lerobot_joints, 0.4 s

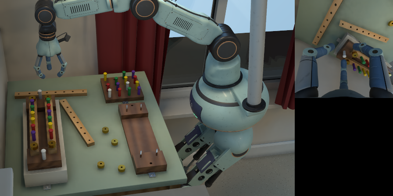R joints 3 46 45 0 80 -97, 642 -29 190, 0 0 -100, -8 100 0, 54, tips 0 -35 147, 30 18 147, -30 17 146. Torso joints 242. Base. Camera 659 1476 1155, -21 -78 -59, -97 22 5
{"j1.pos": 2.6, "j2.pos": 46.0, "j3.pos": 45.2, "j4.pos": 0.4, "j5.pos": 79.7, "j6.pos": -97.4, "grip.pos": 38, "thumb_x.pos": 0.0, "thumb_y.pos": -34.9, "thumb_z.pos": 146.7, "index_x.pos": 29.9, "index_y.pos": 17.5, "index_z.pos": 147.0, "middle_x.pos": -30.5, "middle_y.pos": 17.2, "middle_z.pos": 146.3, "t1.pos": 242.3, "forward.pos": 0.0, "left.pos": 0.0, "turn_left.pos": 0.0}

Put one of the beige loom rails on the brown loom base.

{"j1.pos": 7.2, "j2.pos": 49.5, "j3.pos": 49.8, "j4.pos": 1.2, "j5.pos": 71.2, "j6.pos": -97.7, "grip.pos": 38, "thumb_x.pos": 0.0, "thumb_y.pos": -34.5, "thumb_z.pos": 146.7, "index_x.pos": 30.1, "index_y.pos": 17.8, "index_z.pos": 147.1, "middle_x.pos": -30.1, "middle_y.pos": 17.8, "middle_z.pos": 147.1, "t1.pos": 242.3, "forward.pos": -0.2, "left.pos": 0.0, "turn_left.pos": 0.0}
